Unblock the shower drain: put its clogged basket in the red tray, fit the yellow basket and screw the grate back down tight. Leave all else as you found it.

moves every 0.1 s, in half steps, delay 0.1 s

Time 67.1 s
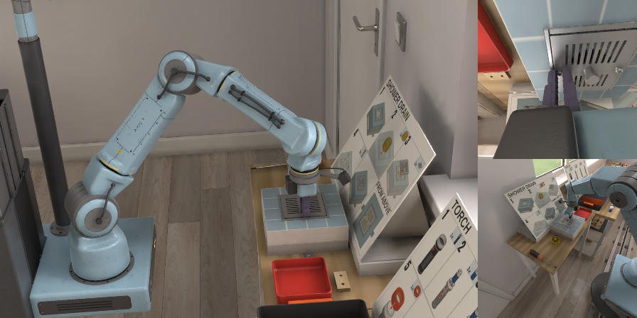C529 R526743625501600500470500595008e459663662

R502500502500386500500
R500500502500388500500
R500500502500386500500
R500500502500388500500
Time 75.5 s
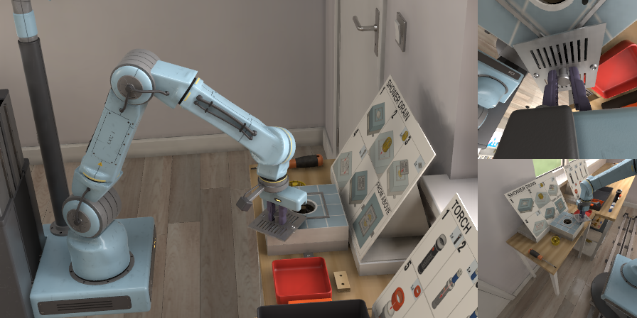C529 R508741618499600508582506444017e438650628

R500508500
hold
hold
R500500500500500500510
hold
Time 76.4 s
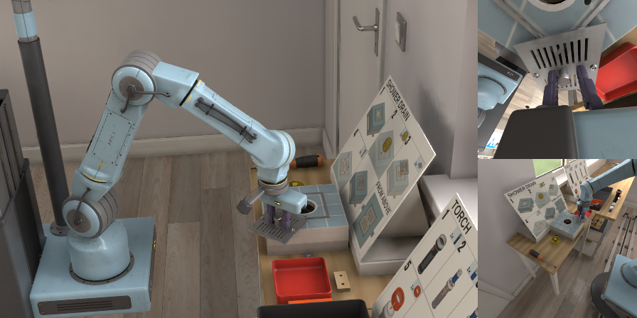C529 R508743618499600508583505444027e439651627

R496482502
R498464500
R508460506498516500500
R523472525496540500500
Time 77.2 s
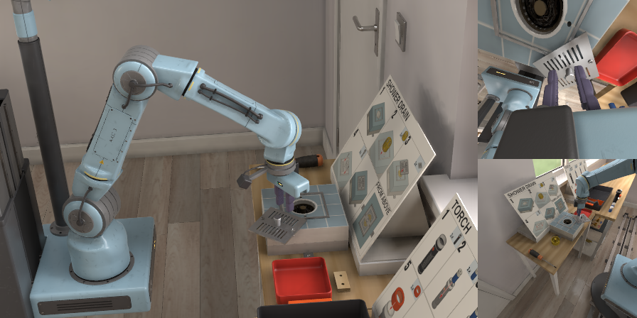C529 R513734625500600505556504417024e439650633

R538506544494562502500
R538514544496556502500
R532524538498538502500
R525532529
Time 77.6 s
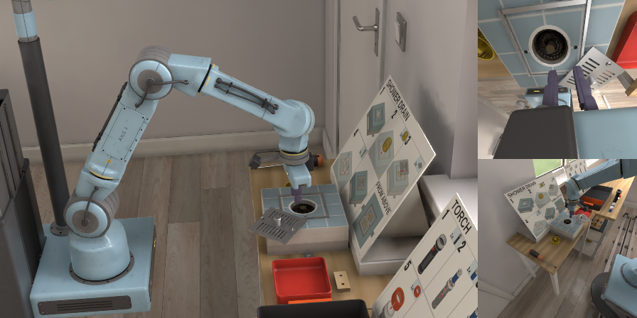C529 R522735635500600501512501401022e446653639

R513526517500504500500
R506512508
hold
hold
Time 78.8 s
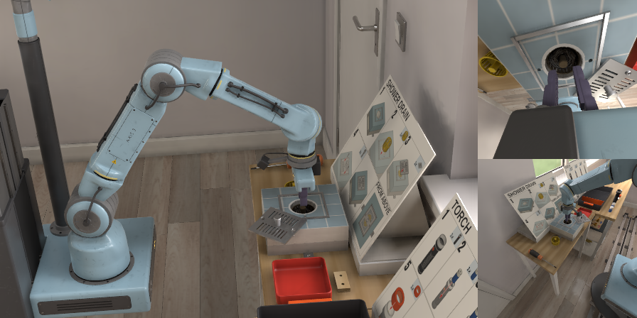C529 R526740639500600500504500400022e451656641

hold
R500518500
R500534500
R500536496
R500528494
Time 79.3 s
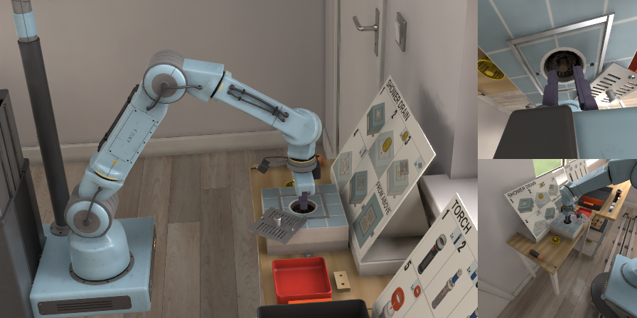C529 R526744639500600500504500400022e452657641

R500516496
hold
hold
R500500500500500500478
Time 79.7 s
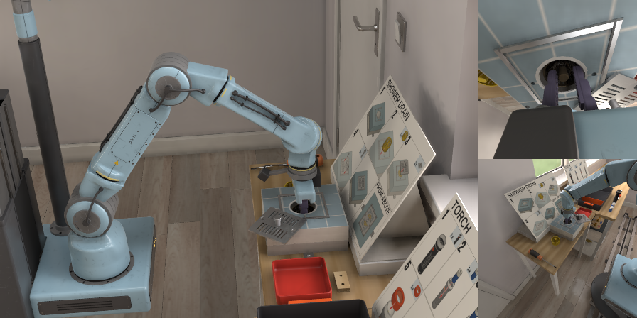C529 R526748638500600500504500400022e454658641

hold
hold
hold
R500496500
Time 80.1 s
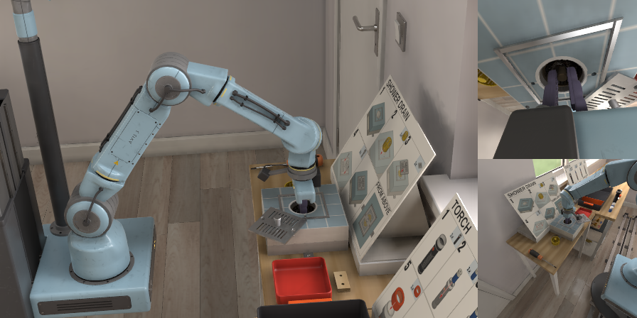C529 R526748638500600500504500400014e454658641

R500480500
R500462498
R500452498
R500448498
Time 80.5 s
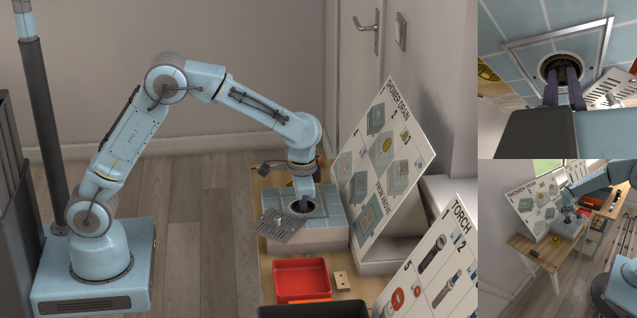C529 R526744638500600500504500400013e452657641

R499438486
R498434466
R495458434
R493488408
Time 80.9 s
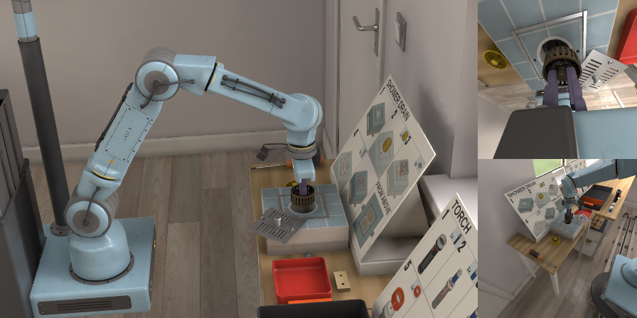C529 R525730634500600500504500400013e448654640

R491500395
R491500395
R493500396
R493502394
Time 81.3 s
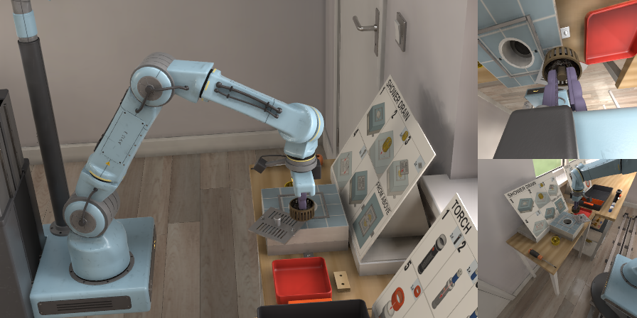C529 R523729613500600500504500400013e448655632

R491506395
R491514401
R494538422
R497562448
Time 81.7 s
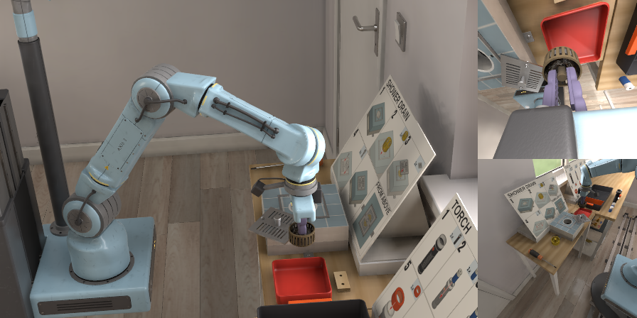C529 R522730590500600500504500400013e450658622

R499566474498500500500
R500554492
R500530500
hold
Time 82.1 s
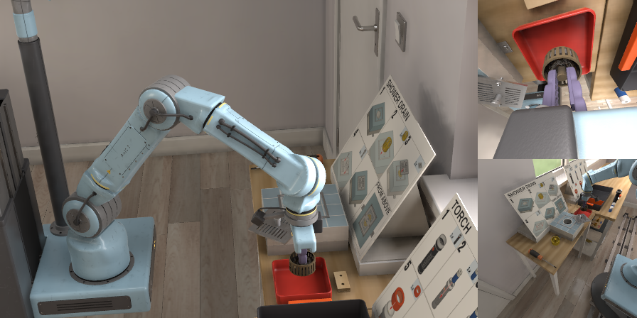C529 R521743583500600500505500400013e454662618

hold
hold
hold
R500516500
R500532500
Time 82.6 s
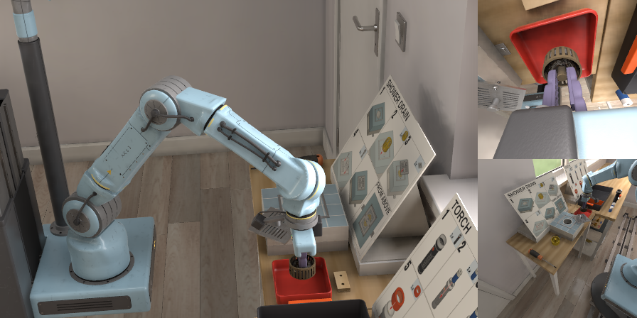C529 R521744583500600500505500400013e454662617

R500538500
R500534502
R500526500
R500518500
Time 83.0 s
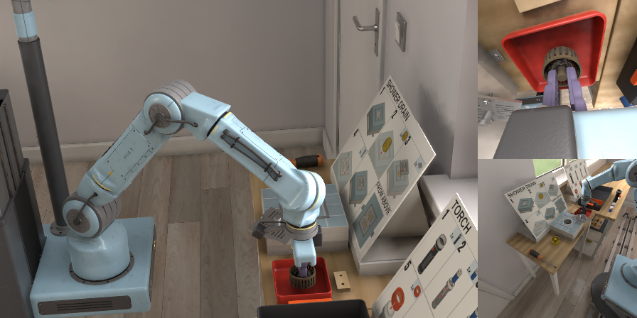C529 R521752583500600500504500400013e456664616

R500510500
hold
hold
R500500500500500500510
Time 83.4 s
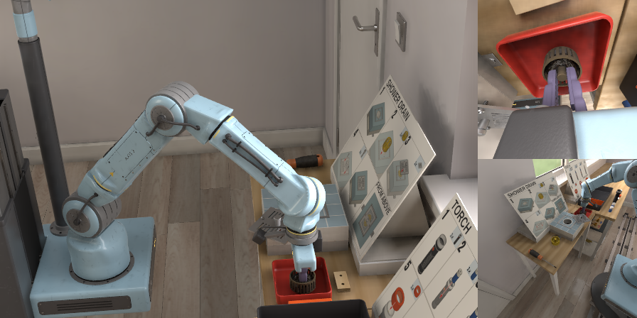C529 R521754583500600500504500400013e457665616

R500500500500500500508
hold
hold
hold
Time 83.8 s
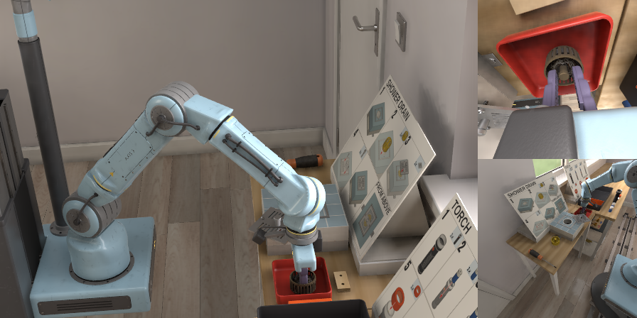C529 R521754583500600500504500400021e457665616

R500496502
R500488506
R500470504
R500450504
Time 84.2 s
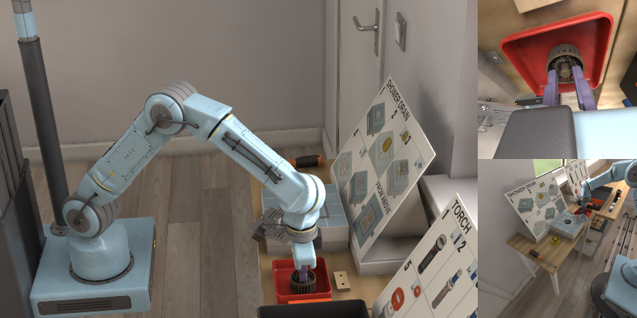C529 R521752584500600500505500400021e457664617

R499424510
R501412526
R501430566
R503460604
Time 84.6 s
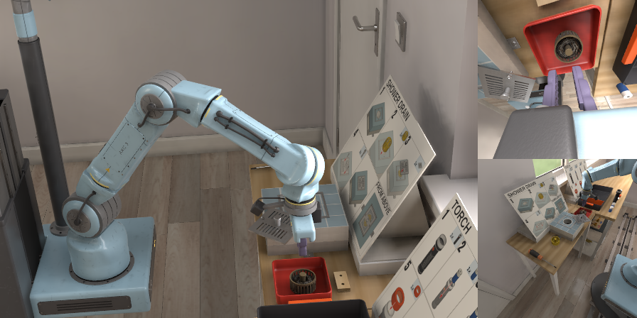C529 R521736588500600500504500400021e452660620

R502486624
R501496632
R501500630
R501500630
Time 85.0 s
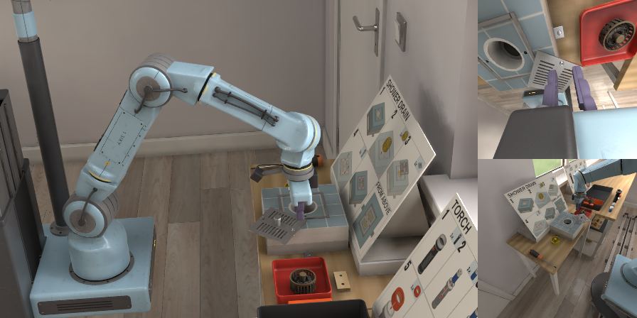C529 R522733615500600500504500400021e447654632

R501500632
R503500630
R503500630
R501500632
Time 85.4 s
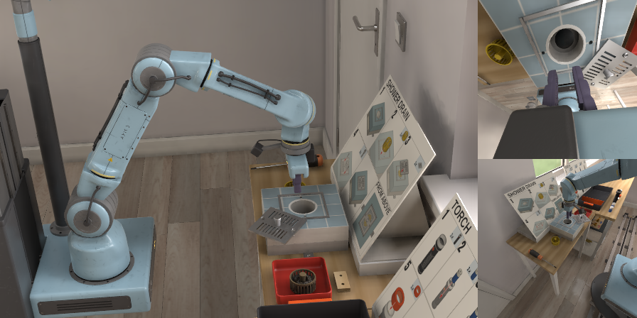C529 R522733644500600499504499400021e446653642

R501502632
R502510624
R503538600
R502562572
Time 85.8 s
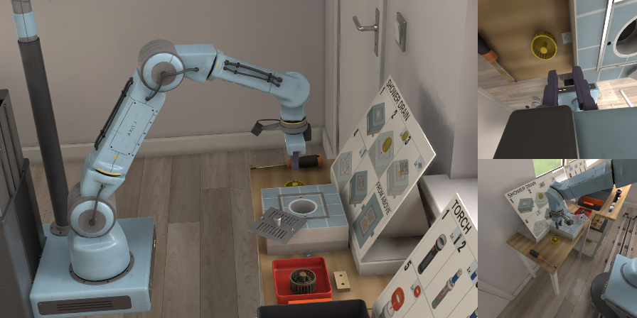C529 R523734672500600499505499400021e448655653

R500564534
R499552512
R500530500
hold
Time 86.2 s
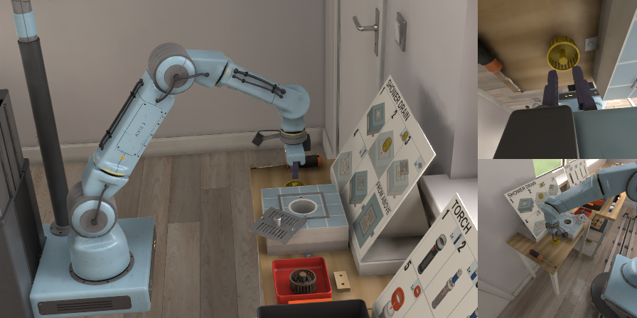C529 R523747679500600499504500400021e453659658

hold
hold
hold
R500518498
R502536498
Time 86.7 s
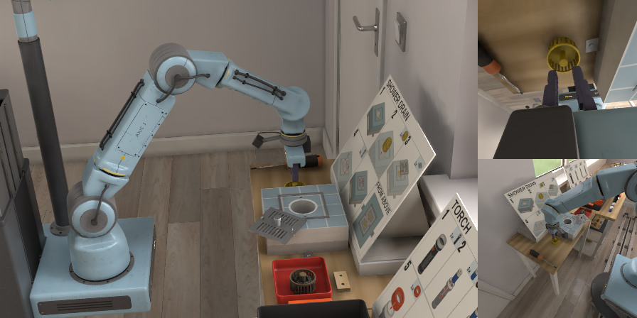C529 R523747679500600500505500400021e454659658

R502538496
R500528494
R500516494
hold
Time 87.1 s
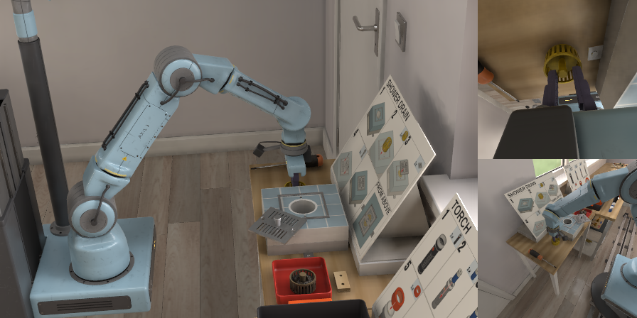C529 R523755678500600500504500400021e456661658

hold
R500498502500500500478
hold
R500500500
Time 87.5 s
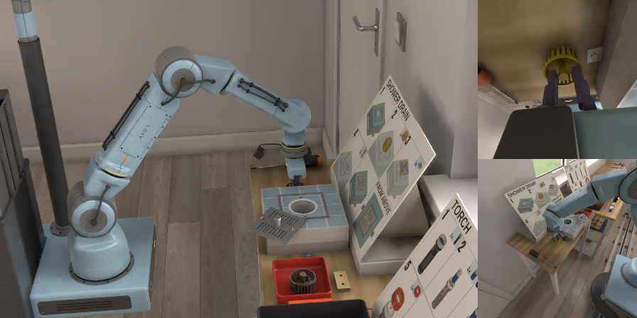C529 R523755678500600500504500400019e457661658

hold
R500498498
R500480500
R500456500
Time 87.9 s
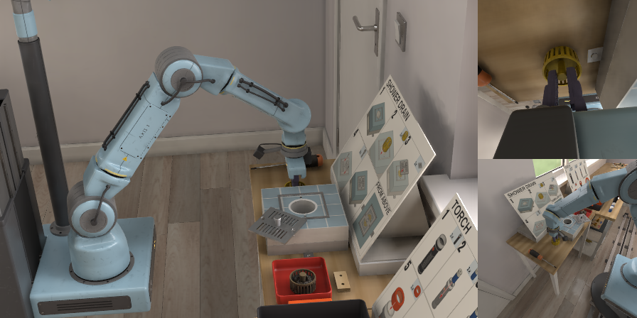C529 R523755678500600500504500400013e457661658

R498430498
R500414492
R501418472
R505432446
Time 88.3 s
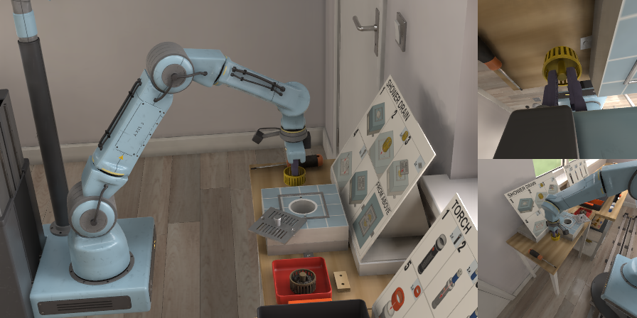C529 R523741677500600500504500400013e451657657

R506460422
R505484406
R507498402
R507500404
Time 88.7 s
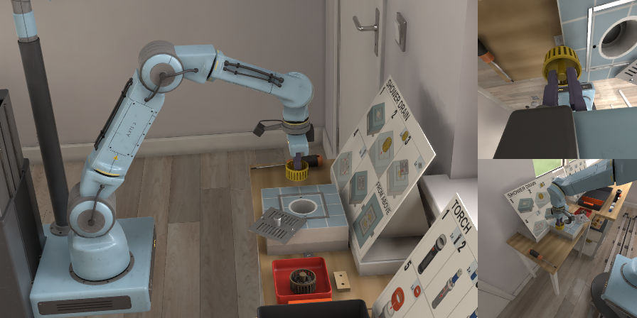C529 R524731661500600500505500400013e448654650

R507504404
R504508414
R503518446
R501526476
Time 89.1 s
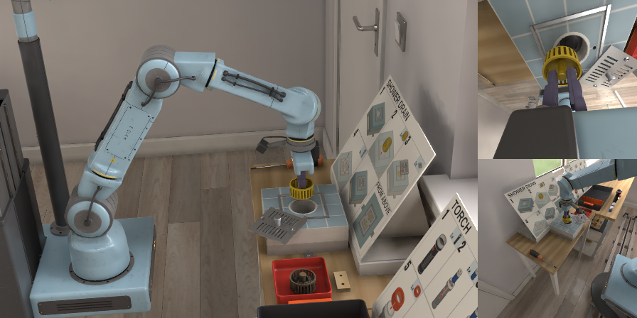C529 R525732641500600500505500400013e448654642

R500520494
hold
hold
R500500500
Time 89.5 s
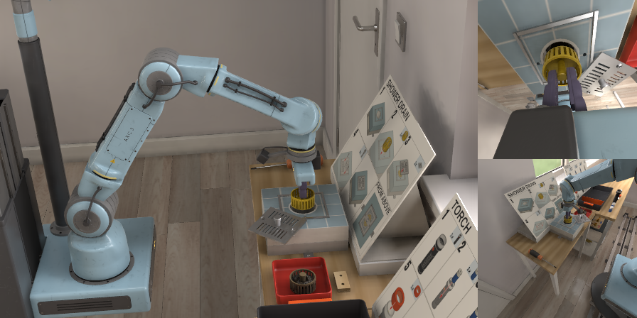C529 R526736638500600500504500400013e450655641

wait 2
R502508500
R502516502
R500520502
R500520500500500498500
R500526500
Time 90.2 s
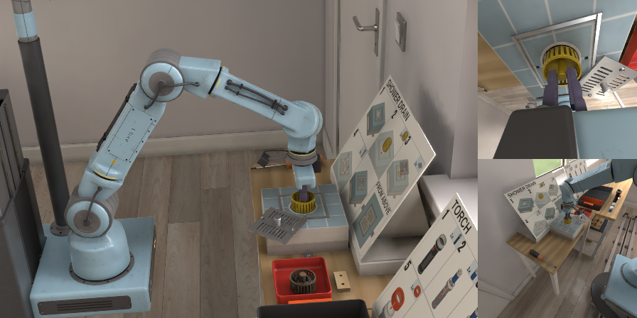C529 R526739638500600500505500400013e451656641

R500532500
R500530500
R502524500
R500518500
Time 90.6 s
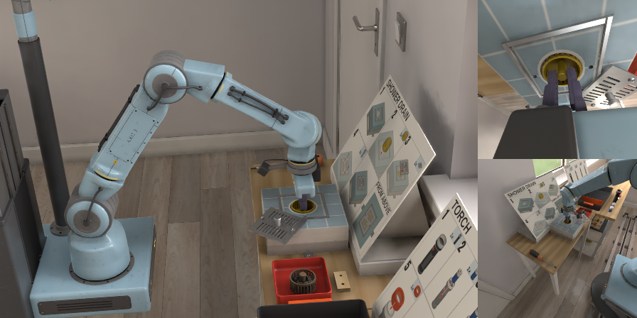C529 R526745638501600500505500400013e453657641

R500514500
hold
R500502500
hold
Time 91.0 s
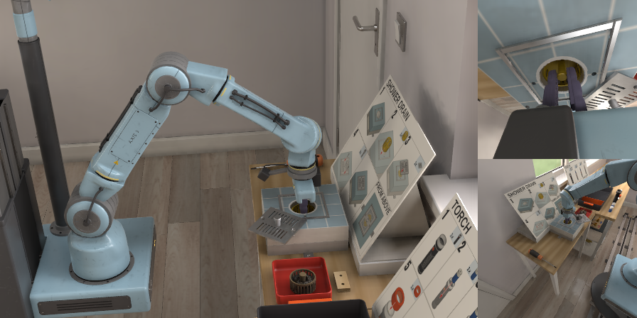C529 R526748638501600500504500400013e454658641

hold
R500502500502500500510
R500502500502500500508
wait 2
R500498502
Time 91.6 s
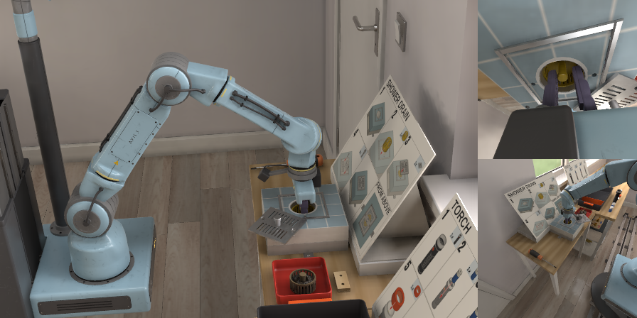C529 R526748638501600500504500400021e454658641

R500494504
R500482504
R500464502
R494450496500492500500
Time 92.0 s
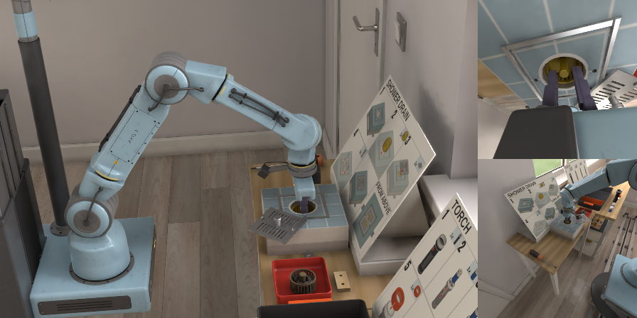C529 R526745639501600500504500400021e453657641

R487442485500480500500
R475450471502466498503
R464478460504450498500
R458498450506440498500
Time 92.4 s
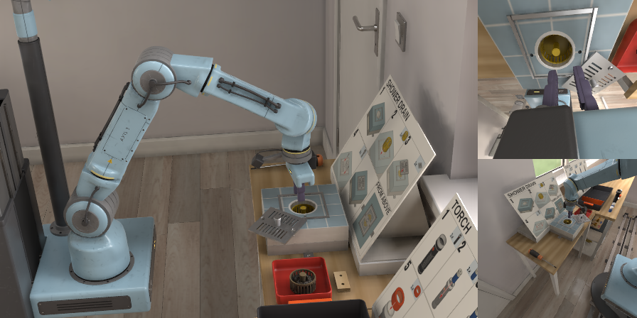C529 R522734634501600502524501403024e447653639

R457502448506436498500
R457502448504436498500
R458500452504440498500
R466502460504448498500
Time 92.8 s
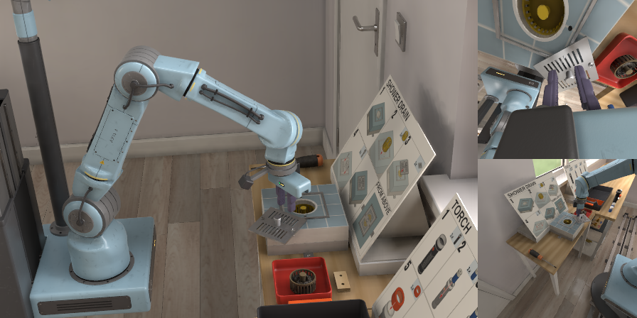C529 R512735623501600506566504425024e439650632

R473500471502462498503
R485500483502478500500
R494500492500490500500
hold
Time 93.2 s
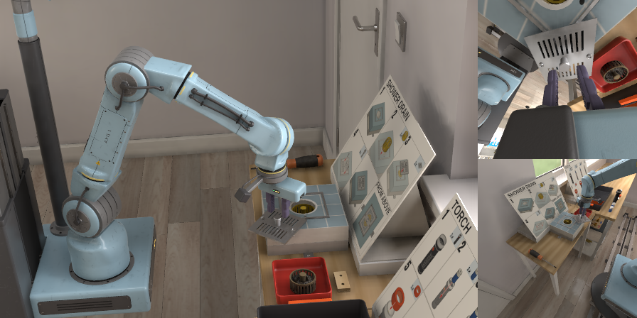C529 R507735617500600508583505444027e435649629

hold
hold
hold
R500520502
R500538504
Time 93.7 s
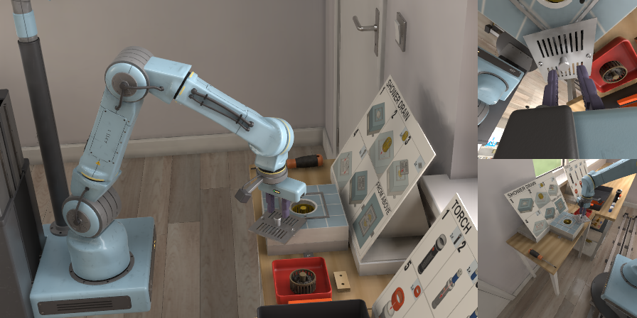C529 R507735617500600508583504444027e435649629

R502538502
R502528500500500500472
R502516500
R502506500
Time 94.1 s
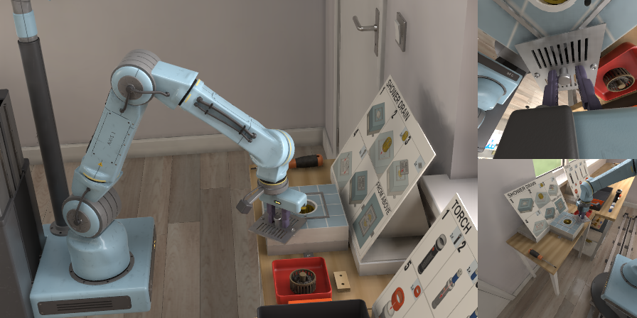C529 R508743618500600508583505444021e438650628

hold
hold
hold
R500498500
R500484500498502500500
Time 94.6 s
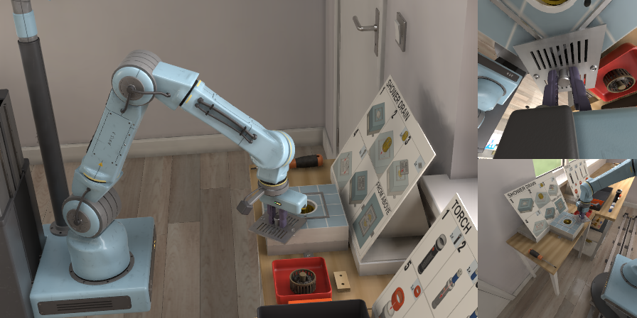C529 R508743618500600508583505444017e439651627

R504468504498506500500
R515468519498522500500
R528480531498542502500
R536490542498552502500
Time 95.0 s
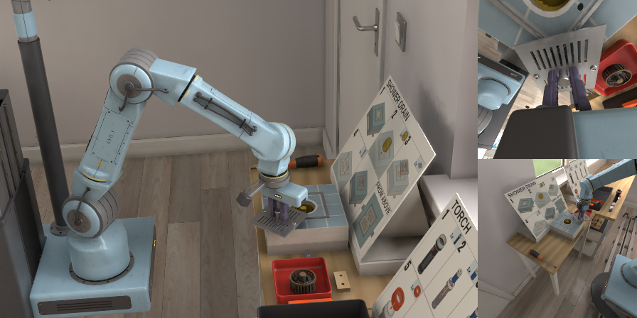C529 R509738619500600507578504437017e438650629

R540496546496556502500
R540500548496558502500
R540500546496558502500
R536500544496556502500
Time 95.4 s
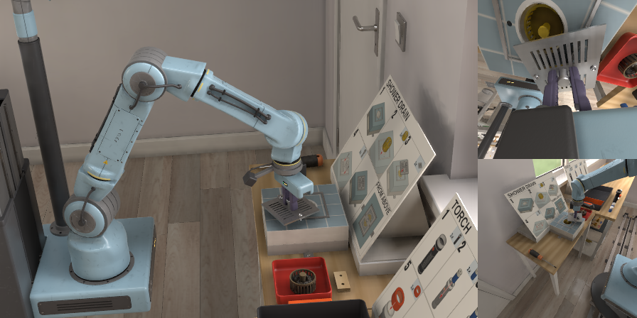C529 R518737629501600504545503411017e443652635

R534502540496552502500
R525506529498538502500
R515510517498524500500
R506508508
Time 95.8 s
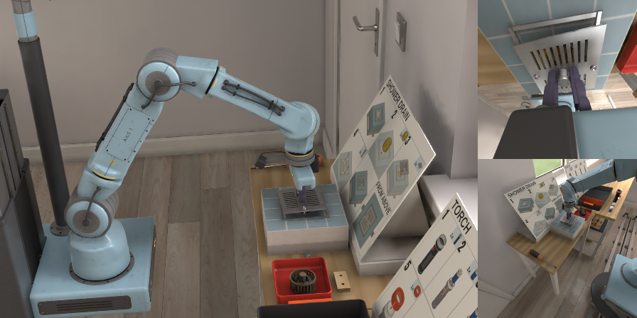C529 R525738637500600501510501400017e450655641

R502502502500502500500
hold
hold
hold
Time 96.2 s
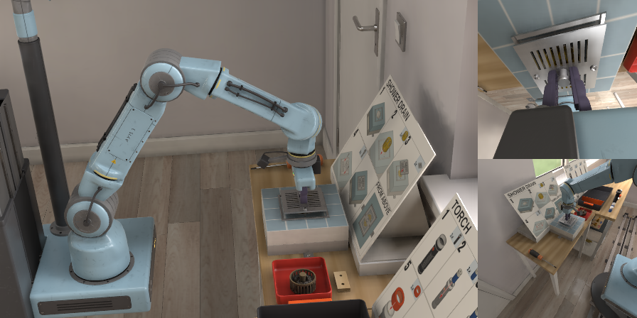C529 R526739638500600501505501400017e451656641

R500504500
R500512500
R500514500
R500512500
R500510500
